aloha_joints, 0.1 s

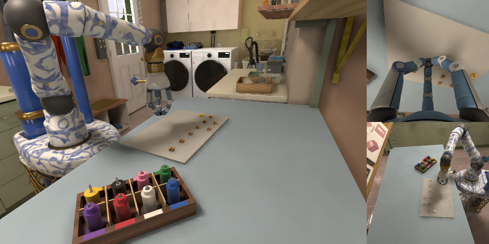R joints 33 41 93 114 -43 74 -6, 369 215 104, 0 0 -100, 15 99 1, 12, tips 0 -13 146, 14 8 147, -12 6 146. Torso joints 484. Base. Camera 876 -316 365, -55 74 -39, 81 58 -5
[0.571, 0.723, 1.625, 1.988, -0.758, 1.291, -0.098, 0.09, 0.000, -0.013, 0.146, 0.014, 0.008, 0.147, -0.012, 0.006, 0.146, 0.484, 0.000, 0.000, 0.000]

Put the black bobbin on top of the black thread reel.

[0.722, 0.717, 1.643, 1.993, -0.749, 1.308, -0.104, 0.00, 0.000, -0.001, 0.140, -0.005, -0.003, 0.136, 0.004, 0.001, 0.137, 0.483, 0.000, 0.000, 0.000]
